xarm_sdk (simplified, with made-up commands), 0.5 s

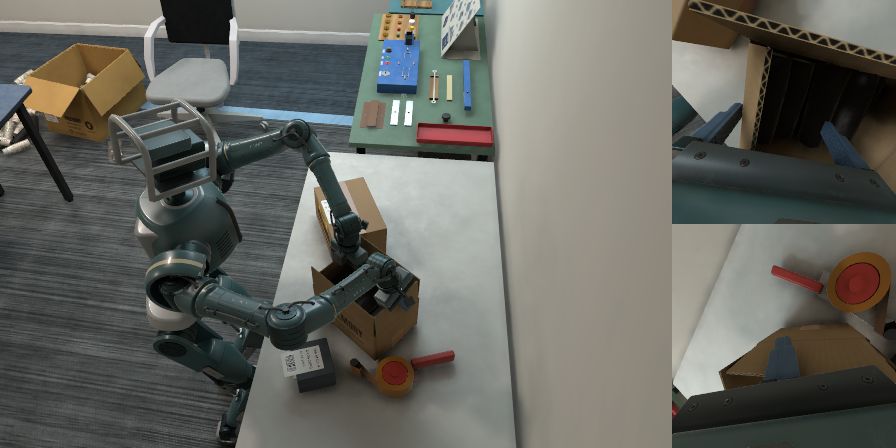R 620 -176 203, 36 5 -93, -67 -68 -29, 0. L 471 -18 169, 0 0 -100, 66 -75 0, 110. Base. Camera 445 -1048 1496, 0 68 -73, 100 -3 -4
right.set_servo_cartesian([620.0, -176.2, 202.7, -162.7, -12.3, -48.3])
right.set_gripper_position(0)
left.set_servo_cartesian([470.8, -18.2, 168.7, 180.0, -0.1, 41.2])
left.set_gripper_position(850)
base.move(0.0, 0.0, 0.0)

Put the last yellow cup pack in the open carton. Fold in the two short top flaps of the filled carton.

right.set_servo_cartesian([590.8, -143.2, 188.1, -163.0, 5.6, -48.1])
left.set_servo_cartesian([470.8, -18.3, 168.6, 179.9, -0.1, 41.2])
base.move(0.0, -0.1, 0.0)
